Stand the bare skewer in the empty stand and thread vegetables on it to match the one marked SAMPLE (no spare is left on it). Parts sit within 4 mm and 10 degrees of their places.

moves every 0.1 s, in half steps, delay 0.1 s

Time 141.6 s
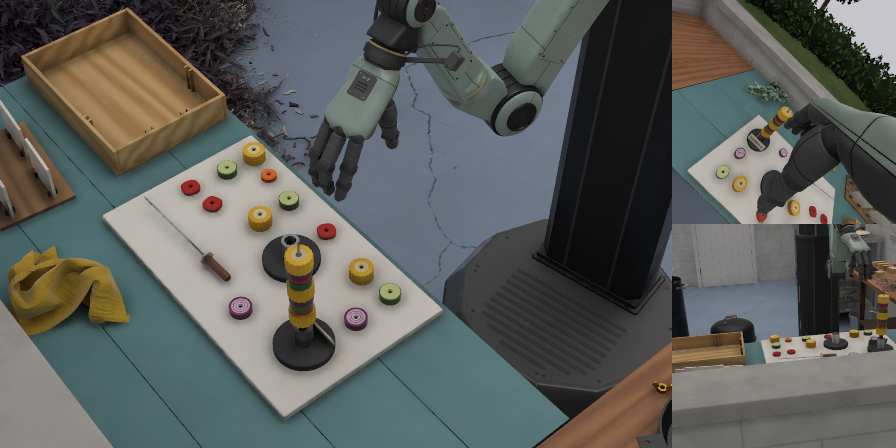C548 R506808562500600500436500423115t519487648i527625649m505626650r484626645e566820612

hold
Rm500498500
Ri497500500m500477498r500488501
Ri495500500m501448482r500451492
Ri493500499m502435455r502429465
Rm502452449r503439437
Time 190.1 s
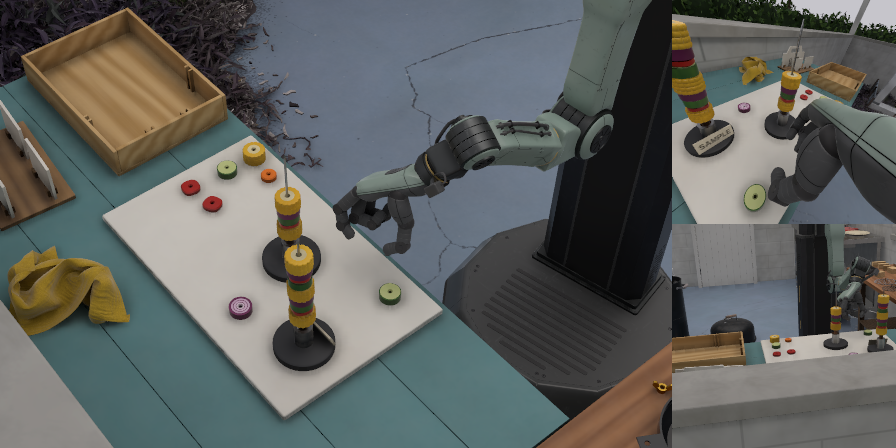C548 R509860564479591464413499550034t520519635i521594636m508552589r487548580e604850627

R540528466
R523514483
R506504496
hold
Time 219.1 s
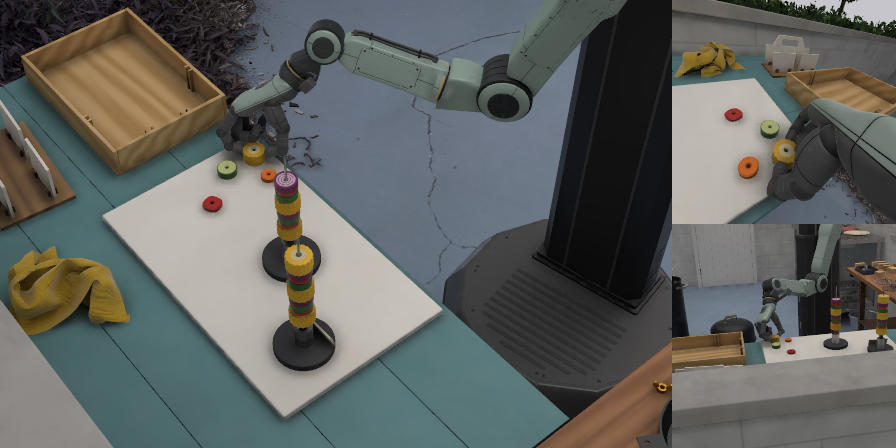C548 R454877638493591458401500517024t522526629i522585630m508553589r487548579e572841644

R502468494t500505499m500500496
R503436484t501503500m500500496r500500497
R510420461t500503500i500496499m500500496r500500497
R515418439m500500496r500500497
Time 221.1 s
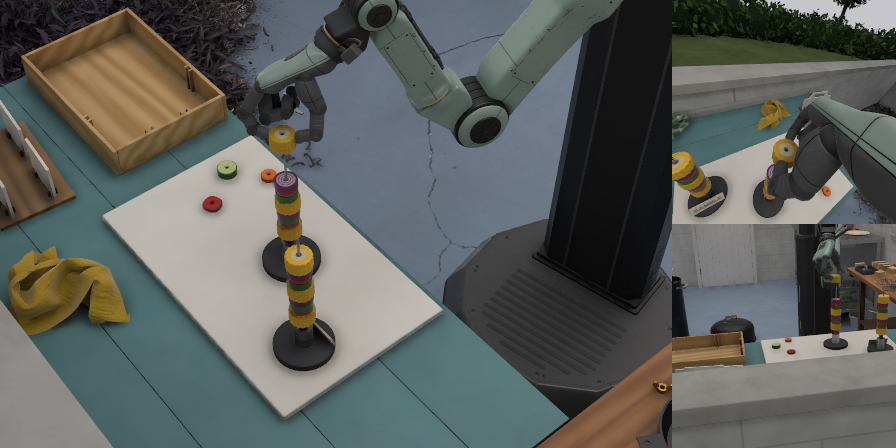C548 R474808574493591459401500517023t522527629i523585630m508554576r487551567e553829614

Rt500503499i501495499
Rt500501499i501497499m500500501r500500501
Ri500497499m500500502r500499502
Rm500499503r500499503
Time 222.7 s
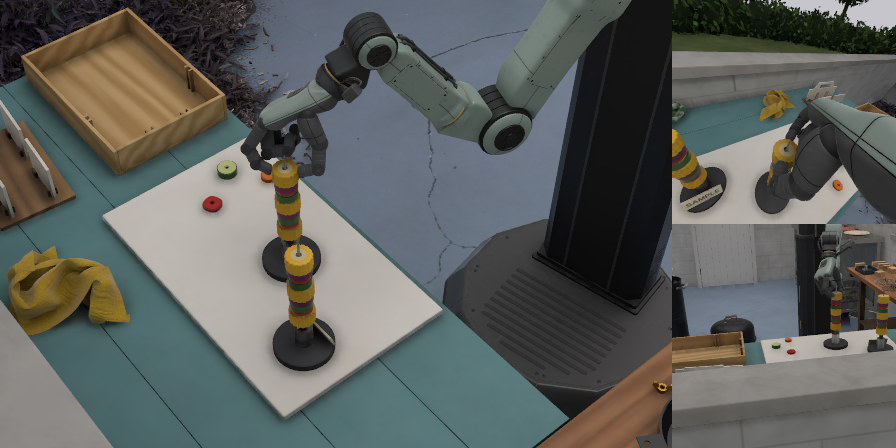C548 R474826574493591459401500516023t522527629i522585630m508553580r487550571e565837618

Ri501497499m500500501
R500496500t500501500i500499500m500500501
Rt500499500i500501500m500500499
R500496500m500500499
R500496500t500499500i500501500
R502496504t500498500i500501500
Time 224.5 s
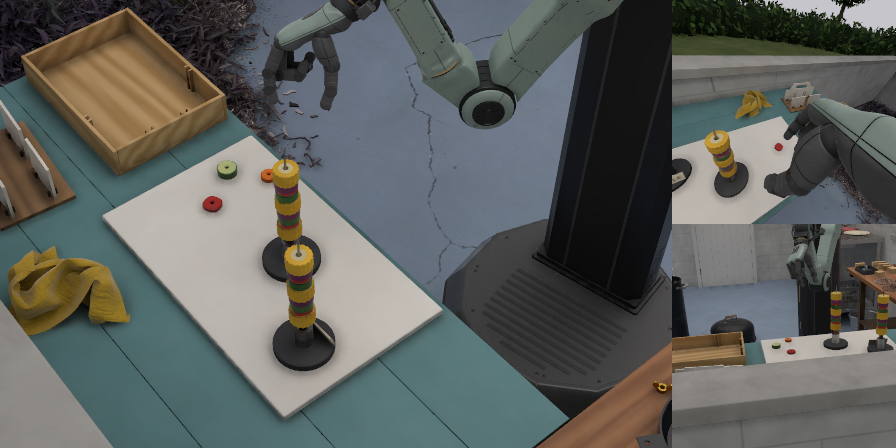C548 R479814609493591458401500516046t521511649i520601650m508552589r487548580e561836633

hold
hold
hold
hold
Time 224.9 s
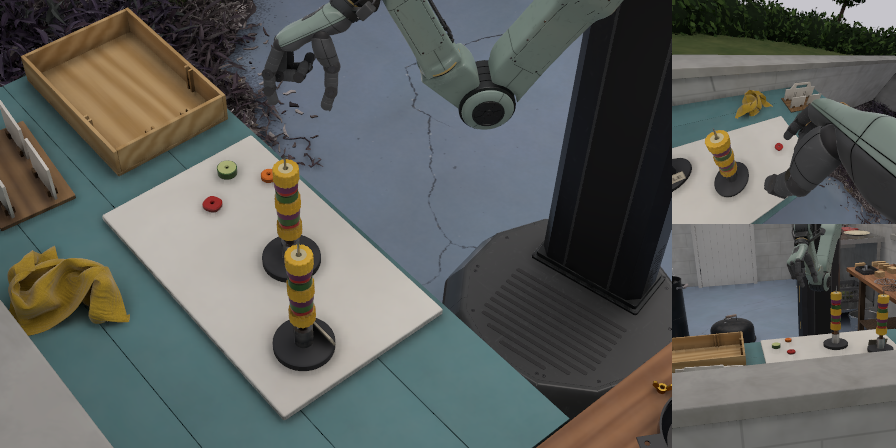C548 R479814608493591459401500516047t520511649i520601650m508552589r487548580e561836633

hold
hold
hold
hold
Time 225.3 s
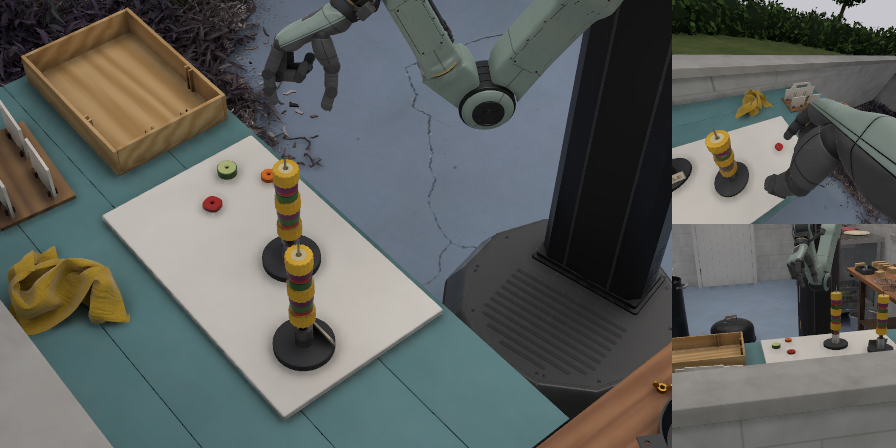C548 R479815608493591459401500516047t520510649i520601650m508552589r487548580e561836633

done
